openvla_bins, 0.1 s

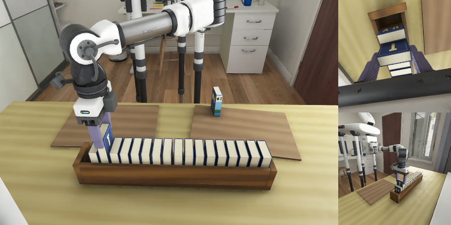R -162 52 566, 2 81 59, 6 -59 81, 60. Base. Camera 1259, -2 -81 -59

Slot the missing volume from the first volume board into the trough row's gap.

128 134 133 128 128 128 123 128 128 128
